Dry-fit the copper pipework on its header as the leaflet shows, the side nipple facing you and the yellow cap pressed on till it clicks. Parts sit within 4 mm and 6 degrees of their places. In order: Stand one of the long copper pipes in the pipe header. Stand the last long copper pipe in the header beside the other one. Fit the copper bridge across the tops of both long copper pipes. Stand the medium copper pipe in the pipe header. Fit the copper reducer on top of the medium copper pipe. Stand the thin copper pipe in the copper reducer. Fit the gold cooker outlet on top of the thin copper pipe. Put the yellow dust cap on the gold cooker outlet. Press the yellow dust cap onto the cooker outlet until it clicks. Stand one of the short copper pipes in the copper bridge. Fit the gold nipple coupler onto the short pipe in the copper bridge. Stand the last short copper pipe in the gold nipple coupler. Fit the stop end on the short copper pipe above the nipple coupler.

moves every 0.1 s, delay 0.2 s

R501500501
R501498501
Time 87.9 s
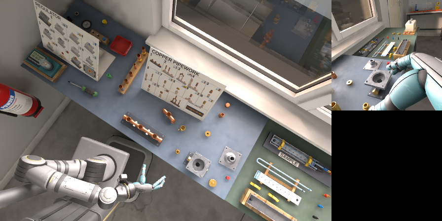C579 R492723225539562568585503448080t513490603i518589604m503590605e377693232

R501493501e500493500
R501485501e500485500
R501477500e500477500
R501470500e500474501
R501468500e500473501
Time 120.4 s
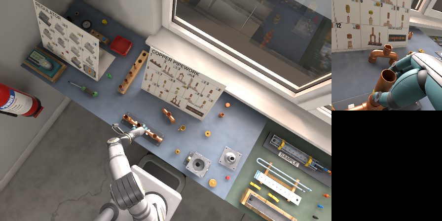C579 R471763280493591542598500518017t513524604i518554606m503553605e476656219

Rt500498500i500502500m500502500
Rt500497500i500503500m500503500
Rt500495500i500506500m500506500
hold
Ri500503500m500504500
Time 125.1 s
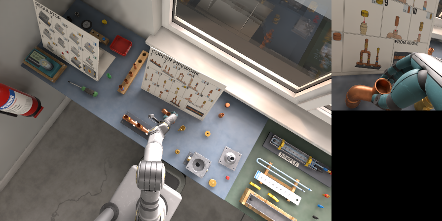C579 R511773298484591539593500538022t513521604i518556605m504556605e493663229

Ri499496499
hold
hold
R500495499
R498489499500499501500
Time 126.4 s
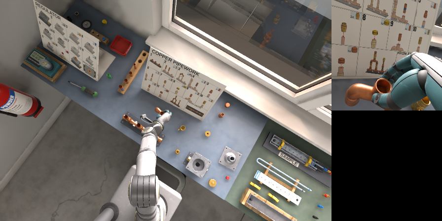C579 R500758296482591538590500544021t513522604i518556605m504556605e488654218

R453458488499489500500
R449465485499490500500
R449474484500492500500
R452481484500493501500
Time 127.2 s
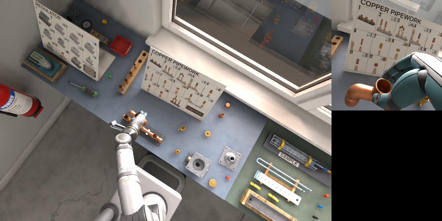C579 R468735288475591533579500561021t512522604i518556606m504556605e485645197

hold
hold
hold
R501500500
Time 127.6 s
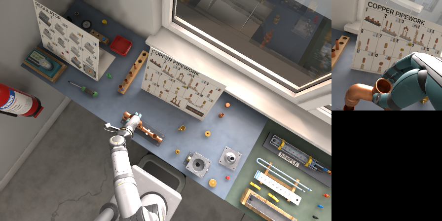C579 R465734287474591533578500562021t512522604i518556606m504556605e484645197

R499500499499500499500
R497501498499500498500
R496501497498500497500
R496501497498500497500
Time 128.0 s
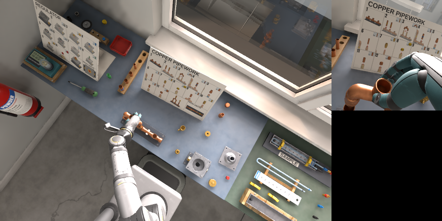C579 R465734287474591532578500562021t512522604i518556606m504556605e484645197

R496502497
R498503498499499498500
R499505499
R500506500
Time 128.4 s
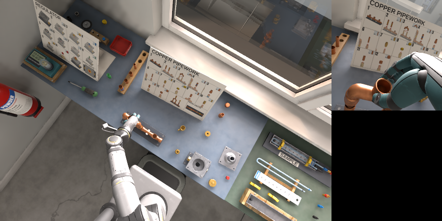C579 R463735286477592531578499562021t512522604i518556606m504556605e484645198

R501506500
R501506500t502507499
R502506499
R501506500
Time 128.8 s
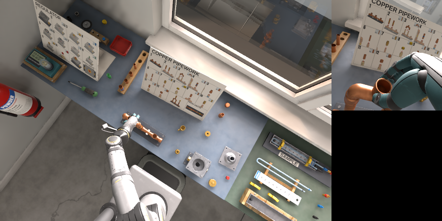C579 R463737286478593530578499563021t512522604i518556606m504556605e483646200

R501507500
R501506500
R501506500
R502506499
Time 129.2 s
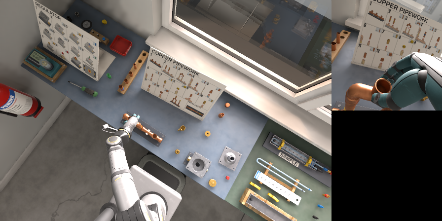C579 R463740286477593530578499563021t513522605i518556606m504556605e483646201

R502507500t500508498
R501505500
R501503500
R501499500
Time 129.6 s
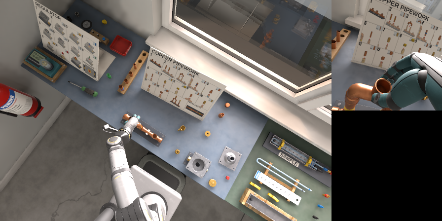C579 R463742286477593530578499563021t513522605i518556606m504556605e482647202

hold
hold
hold
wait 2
R501500500t500507498i500496499
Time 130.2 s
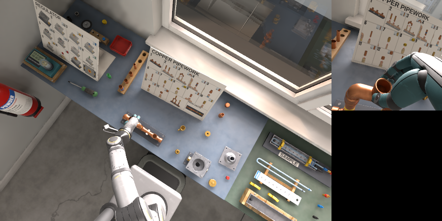C579 R463742286477593530578499563021t513522605i518556606m504556605e482647203

Rt500503499i500498499m500499499
Rt500499500i500501500m500501500
hold
Rt500498500i500502500m500502500
Rt500498500i500502500m500503500
Rt500496500i500504500m500504500
Rt500495500i500506500m500505500
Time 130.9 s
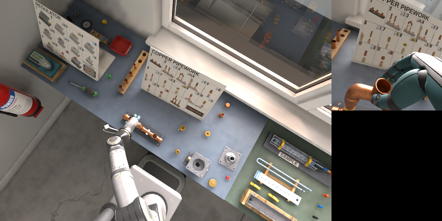C579 R463742286477593530578499563025t513520604i518558606m503558605e482647203

Rm500504500
Rt500498500
R501499500i499500500
R502495499t500498500i500501500m500502500
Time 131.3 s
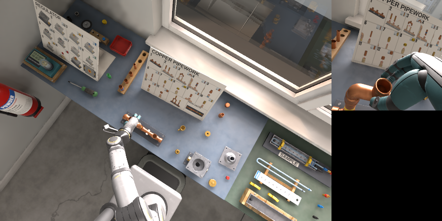C579 R463742286477593530578499563036t513515604i518564606m503563605e482647203

R502488498
R499485504
R494487514500499501500
R486490529500497501500
R479493543500496501500
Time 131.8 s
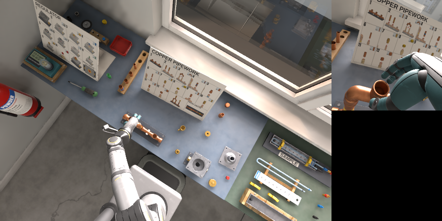C579 R463740286478593530578498563038t512514604i518565606m503565605e483646201

R474498554500496501500
R473506560501496501500
R476517562502497502500
R479527560502497502500
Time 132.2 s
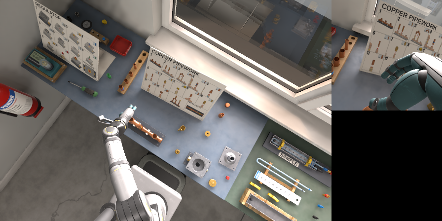C579 R457737298476593529576499565039t512513604i518565606m503565605e481650209

R483537557503498503500
R486544553503498503500
R489549548503497502500
R491550543502497502500
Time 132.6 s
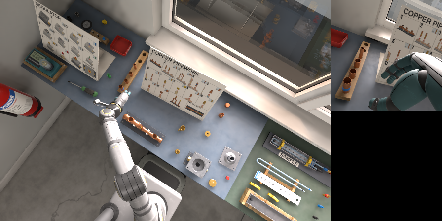C579 R449744318473592529574500568039t512513604i518565606m503565605e477662226

R493544533502496502500
R494535523
R497522513502497501500
R498512506
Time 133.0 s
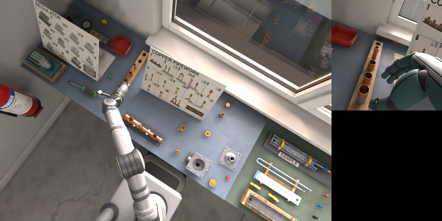C579 R445760332470591530571500570039t512513604i518565606m503565605e474679238

hold
hold
hold
R500505501
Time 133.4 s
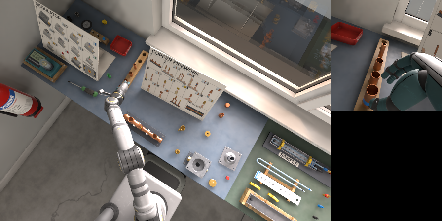C579 R444766336469590530570500572039t512513604i518565606m503565605e473685241

R498512503
R497519504
R496522505t500503500i500497500m500497500
R496521504t500504500m500499500
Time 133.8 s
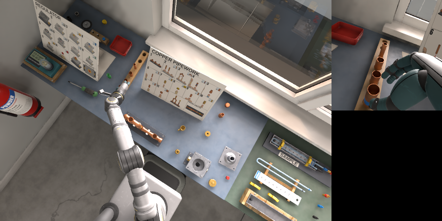C579 R444768337469590530569500572039t512513604i518565606m503565605e472688242

R497518504t500506499i500496499m500498499
R498511502t500501500i500498500m500499500
R500505501t500504500i500496500m500498500
Rt500499500i500501500
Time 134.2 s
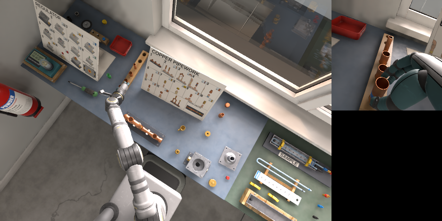C579 R442775338469590530570500572031t513518604i518561605m503563605e471694243

Rt500501500i500498500m500498500
Rt500506500i500495500m500493500
Rt500510500i500491500m500489500
Rt500507500i500495500m500493500
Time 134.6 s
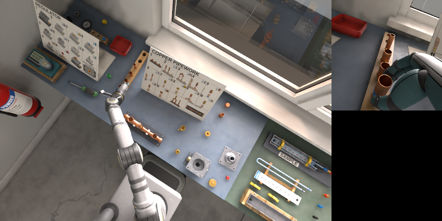C579 R442776338469590531569500572030t513518604i518560605m503561605e471695243

Ri500495500m500495500
Rt500502499i500497499m500500499
Rt501505498i499496498
hold
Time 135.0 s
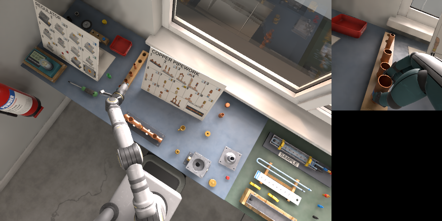C579 R442776338469590531570500572017t513524605i518554606m503553606e471694243

Rt501507499i500496499m500498500
Rt500504500i500496500
hold
Rt500504499
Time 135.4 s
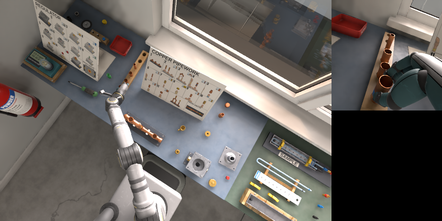C579 R442776338469590531570500572016t513524604i518554605m503554605e471695243

hold
R501495500
R500487500e499492498
R502481499e501486496
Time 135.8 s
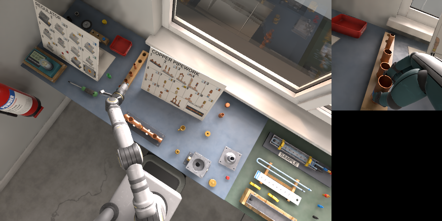C579 R442776338469590531569500572016t513524605i518553606m503553605e471694243

R505479497499502501500e502483496
R513478493499505500500
R522476487499509500500
R532472480499512499500
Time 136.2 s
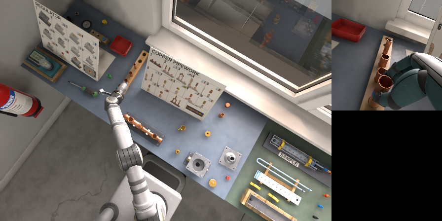C579 R443770338469590531570500571016t512524605i518553606m503553605e471691242

R541468474499516499500
R546466469499518499500
R548466464499519499500t501506499
R548468461499518499500i500496499
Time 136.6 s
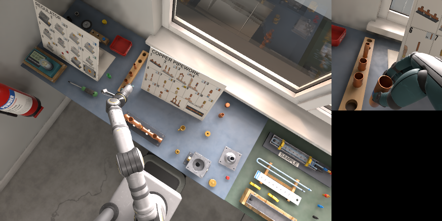C579 R455760330475590535581500558016t512524605i518553606m503553605e475676237

R547470458499518500500
R546473455499519500500
R545475452499519500500
R543480449499520499500
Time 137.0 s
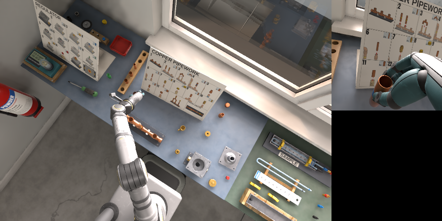C579 R470750317482590539591501541016t513524605i518553606m503553605e479662227

R540484445499520500500
R536492442500521500500
R532499439500522500500
R527508438500522500500
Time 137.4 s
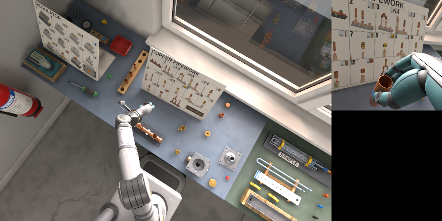C579 R482745302490591541597501522016t513524605i518553606m503553605e482655219

R520516437500522500500
R514523439500522500500e493497490
R509528444501521499500
R505527453501518499500
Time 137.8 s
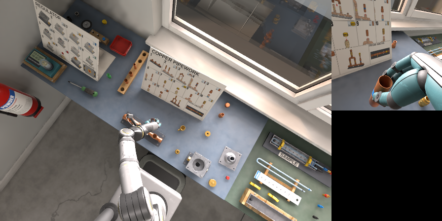C579 R490747282500590543600501498016t513524605i518553606m503553605e483650210

R502523464500514499500
R501516477500509500500
R501509488
hold
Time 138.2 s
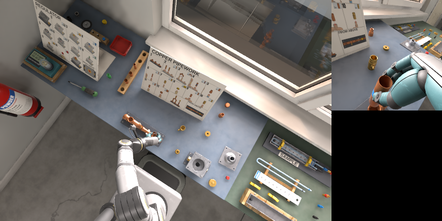C579 R492756267509590543598500479016t513524605i518553606m503553605e480650210

hold
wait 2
R500500501499500500500
R499501503498500500500
R498502504
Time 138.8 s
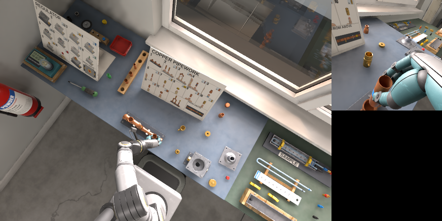C579 R492757266510590543597500476016t513524605i518553606m503553605e479651211

R498503505498500501500
R498504504
R499505502
R500506501
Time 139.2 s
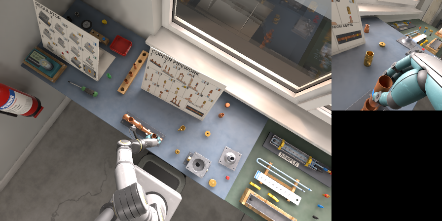C579 R491758267510591541597500476016t513524605i518553606m503553605e479651212

R501506500
R501506500
R501507500
R501507500
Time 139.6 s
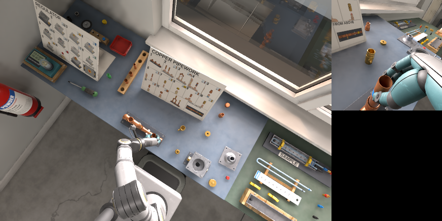C579 R491760267510591541597500476016t513524605i518553606m503553605e479653214

R501507500
R501506500
R501507499
R501507499
